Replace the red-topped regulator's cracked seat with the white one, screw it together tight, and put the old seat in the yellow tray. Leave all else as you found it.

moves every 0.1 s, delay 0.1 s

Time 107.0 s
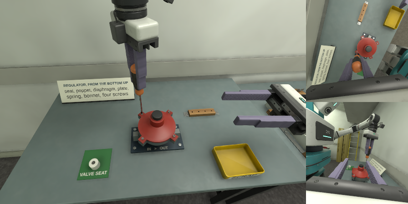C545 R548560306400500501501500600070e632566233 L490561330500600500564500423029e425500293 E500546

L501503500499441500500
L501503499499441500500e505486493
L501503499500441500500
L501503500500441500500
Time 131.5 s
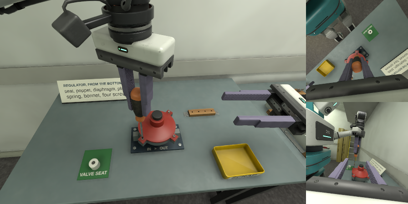C545 R548560306400500501501500600070e632566233 L493561305500600501413500549029e419508295 E500546

hold
L500503501500475500500
L499503501500451500500
L499503501500442500500e498487494
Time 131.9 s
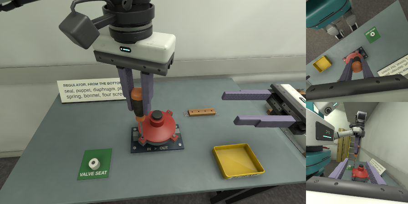C545 R548560306400500501501500600070e632566233 L493561305500600500403500526029e419507295 E500546

L499503500500441500500
L499503500500441500500
L498503500500441500500e499486492
L498503500500441500500
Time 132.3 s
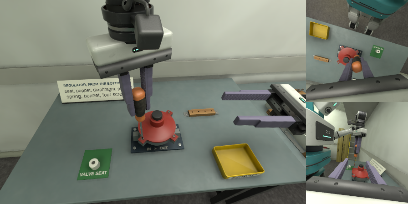C545 R548560306400500501501500600070e632566233 L492561305500600500418500442029e419501292 E500546

L499503499500441500500
L499503499500441500500e502484491
L499503499500441500500
L500503499500441500500
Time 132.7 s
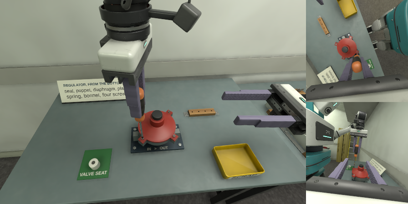C545 R548560306400500501501500600070e632566233 L492561305500600500492500400029e419495288 E500546

L500503499500441501500e505482489
L500503499499440501500
L500503499500440500500
L500503499500441500500e507482486
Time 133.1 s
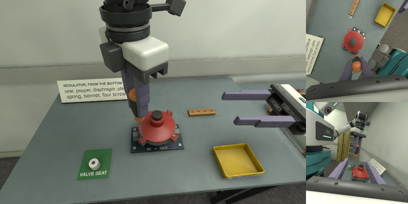C545 R548560306400500501501500600070e632566233 L492561305500600500573500431029e420488284 E500546

L501503499500441500500
L501503499500441501500
L501503499499441501500e513481485
L501503500499441500500
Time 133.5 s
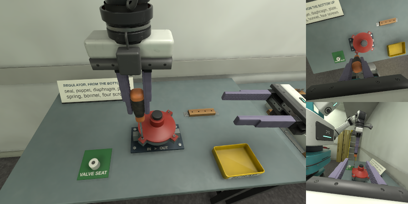C545 R548560306400500501501500600070e632566233 L492561304500600500599500512029e423480277 E500546

L501503500500441500500
L501503500500441500500
L501502500500445500500e511491489
L501498500500465500500
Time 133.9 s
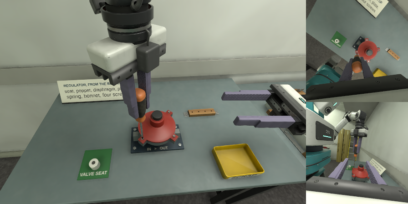C545 R548561306400500501501500600070e632566233 L493562304500600500555499584029e429472270 E500546

L500495500499491500500
L500495500499522500500
L499498499500546500500
L499499500500555500500
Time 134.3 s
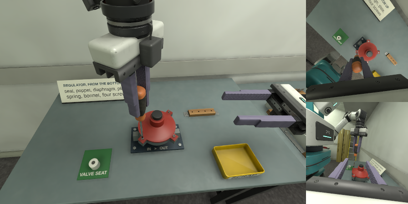C545 R548560306400500501501500600070e632566233 L493560304500600500559500581029e429472270 E500546

L499500500500557500500
L499500500500558500500
L499500500500558500500e490516514
L499500500500558499500
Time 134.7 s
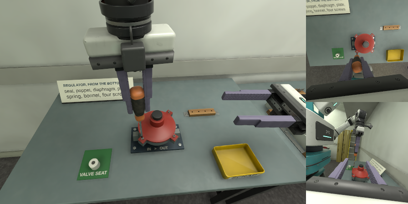C546 R548560306400500501501500600070e632566233 L492560304500600500600500506029e423480278 E500546

L499500501500557500500
L499500501500557500500
L500500501500558500500e496516511
L499500501500558500500
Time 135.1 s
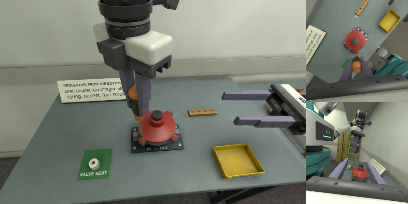C546 R548560306400500501501500600070e632566233 L492560304500600500569500427029e420488284 E500546

L500500501500558500500
L500500501500558500500e499510507
L500500501500558500500
L501500501500558500500e500512507
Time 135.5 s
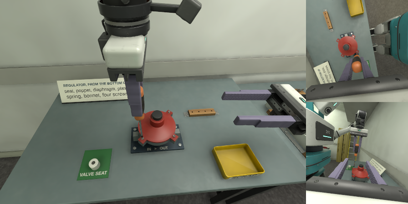C546 R548560306400500501501500600070e632566233 L492560305500600500487500401029e419494288 E500546

L501500501500558500500
L501500500500558501500
L501500500500557501500
L502500500500557500500e502512507
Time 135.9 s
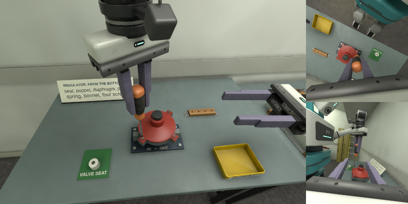C546 R548560306400500501501500600070e632566233 L492560305500600500415500447029e419501292 E500546

L502500500500558500500
L501501499500558500500
L501502499500554500500e502512505
L500504500500534500500
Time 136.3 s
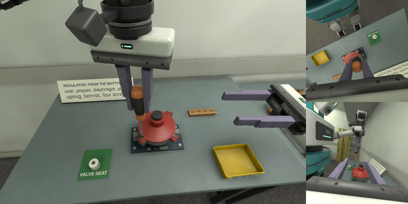C545 R548561306400500501501500600070e632566233 L493560305500600500405500530029e419507295 E500546

L500506500
L500505500
L500503500500500500500
hold
hold
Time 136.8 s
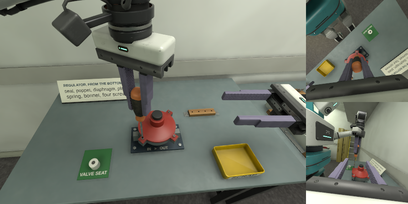C545 R548560306400500501501500600070e632566233 L493561305500600500413500549029e420509296 E500546

L500503500500475500500
L499503501500450500500
L499503501500442500500e497487494
L498503501500441500500
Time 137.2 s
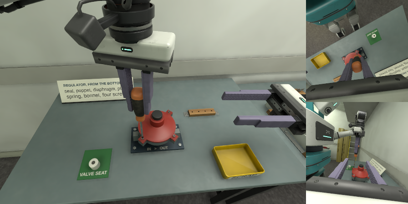C545 R548560306400500501501500600070e632566233 L493561305500600501401500515029e419507295 E500546

L498503500500441500500
L499503500500441500500e498485492
L499503500500441500500
L499503499500441500500
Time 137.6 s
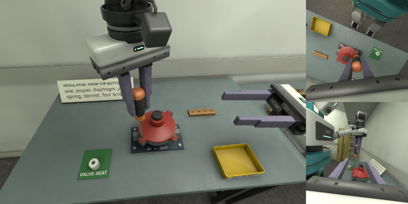C545 R548560306400500501501500600070e632566233 L492561305500600500425500434029e419501292 E500546

L499503499500441500500
L499503499500440500500e501483490
L499503499500440500500
L500503499500441500500
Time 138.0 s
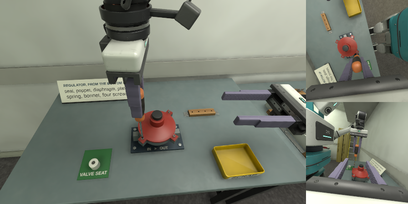C545 R548560306400500501501500600070e632566233 L492561305500600500504500400029e419495288 E500546

L500503499499441501500e505483489
L500503499499441500500
L500503498500441500500
L501503499500441501500e509481487
